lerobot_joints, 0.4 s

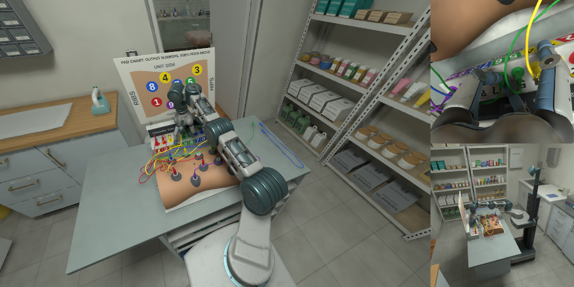R joints 40 -50 70 12 -52 99 37, 695 17 973, 7 -11 -99, 91 41 2, 5, tips 0 -11 156, 97 0 156, 0 13 157, -97 0 155. Torso joints 592. Base. Camera 15 132 1566, 65 -27 -71, -38 -93 0
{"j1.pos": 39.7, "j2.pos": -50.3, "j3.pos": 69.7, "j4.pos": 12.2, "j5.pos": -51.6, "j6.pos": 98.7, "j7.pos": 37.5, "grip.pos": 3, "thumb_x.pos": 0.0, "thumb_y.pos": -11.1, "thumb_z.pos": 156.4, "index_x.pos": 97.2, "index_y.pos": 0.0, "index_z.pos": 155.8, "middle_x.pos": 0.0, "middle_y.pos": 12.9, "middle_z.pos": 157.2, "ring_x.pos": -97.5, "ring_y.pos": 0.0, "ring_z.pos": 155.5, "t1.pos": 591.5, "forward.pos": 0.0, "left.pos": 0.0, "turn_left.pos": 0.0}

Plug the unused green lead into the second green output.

{"j1.pos": 39.6, "j2.pos": -50.2, "j3.pos": 69.7, "j4.pos": 12.2, "j5.pos": -51.5, "j6.pos": 98.7, "j7.pos": 37.4, "grip.pos": 10, "thumb_x.pos": 0.0, "thumb_y.pos": -16.0, "thumb_z.pos": 156.2, "index_x.pos": 97.1, "index_y.pos": 0.0, "index_z.pos": 155.8, "middle_x.pos": 0.0, "middle_y.pos": 18.4, "middle_z.pos": 156.7, "ring_x.pos": -97.6, "ring_y.pos": 0.0, "ring_z.pos": 155.4, "t1.pos": 591.5, "forward.pos": 0.0, "left.pos": 0.0, "turn_left.pos": 0.0}
